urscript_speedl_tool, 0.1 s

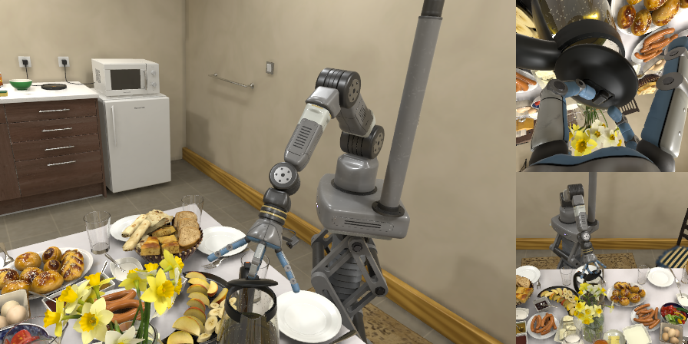R 20 505 646, -28 79 -55, -8 -59 -80, 28, tips 0 -21 111, 96 0 109, 0 21 111, -96 0 109. Camera 749, 3 37 93, 100 -7 0

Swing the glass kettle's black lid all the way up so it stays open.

speedl(in_tool([0.000, -0.005, -0.003, 0.03, 0.00, -0.03]), a=5)
rq_move(197)
set_thumb([0.000, 0.000, 0.000])
set_index([0.000, 0.000, 0.000])
set_middle([0.000, 0.000, 0.000])
set_ring([0.000, 0.000, 0.000])
